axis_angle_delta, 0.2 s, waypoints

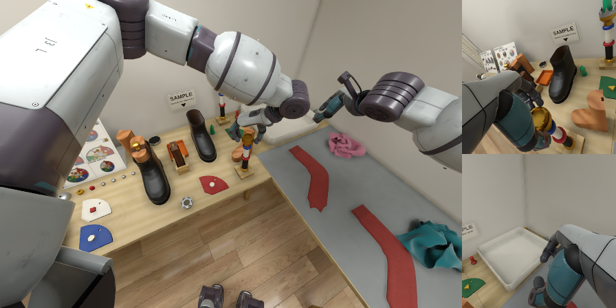R 702 -210 1119, 25 43 -87, 89 -45 4, 18, tips 24 31 133, 25 85 135, 9 55 93. L 618 41 1021, 3 3 -100, -6 -100 -3, 56, tips 22 -20 153, 34 -96 155, 9 -96 155. Base. Camera 148 16 1503, 61 12 -78, 20 -98 0

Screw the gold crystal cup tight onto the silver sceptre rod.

right position: -0.1 -0.1 0.0; gripper: 1.9; thumb: 0.0 0.0 0.0; index: 0.0 0.0 0.0; middle: 0.0 0.0 -0.1
left position: -0.1 0.0 0.0; rotation: 0.80 0.27 -0.53 0.1; gripper: 4.9; thumb: 0.0 -0.4 0.0; index: 0.0 0.4 0.0; middle: 0.0 0.4 0.0
base: 0.1 0.0 0.0
